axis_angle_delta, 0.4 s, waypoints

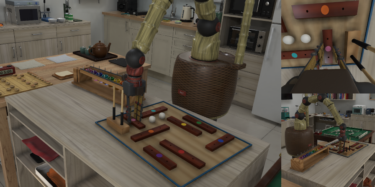R 644 97 34, -1 0 -100, 100 -5 -1, 33. Base. Camera 1350 944 607, -61 -70 -38, -76 64 5

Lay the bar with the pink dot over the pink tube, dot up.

position: -0.4 -2.3 7.6; rotation: -0.01 0.02 -1.00 3.3; gripper: 0.1
base: 0.0 0.0 0.0
